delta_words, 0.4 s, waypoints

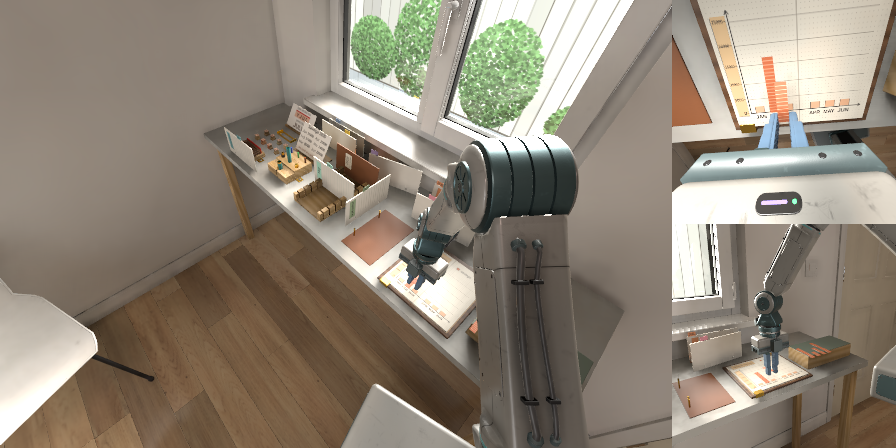R 214 726 441, -3 100 -3, 67 0 -75, 15. Base. Camera 1540, 0 74 67, 100 0 0

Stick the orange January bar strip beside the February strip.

R left 26 down 14 away 30 tipaway 0 close 3 B500500500
